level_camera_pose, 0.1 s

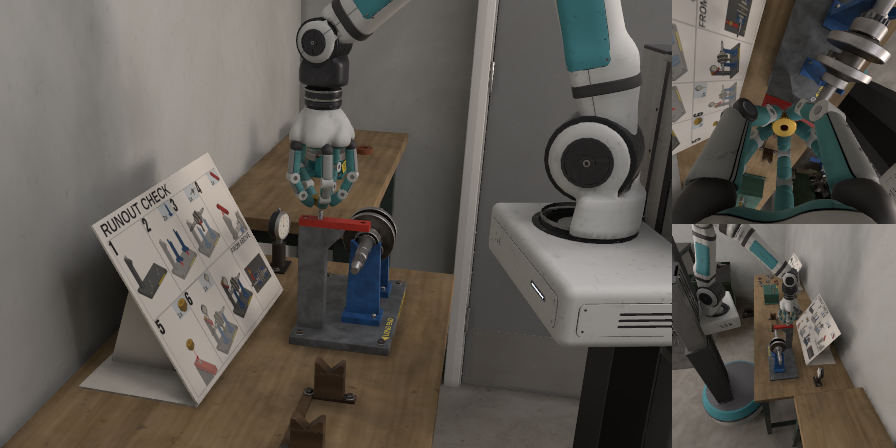R -12 406 1254, 0 100 0, 73 0 -68, 23, tips 0 -18 146, 18 -5 146, 12 17 146, -12 17 146, -19 -5 147. Base. Camera 657, 1 34 94, 100 -3 0
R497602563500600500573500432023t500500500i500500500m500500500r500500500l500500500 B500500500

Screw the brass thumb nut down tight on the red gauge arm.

R497602563500600500573500432009t500513493i487505493m486486489r512486490l520504489
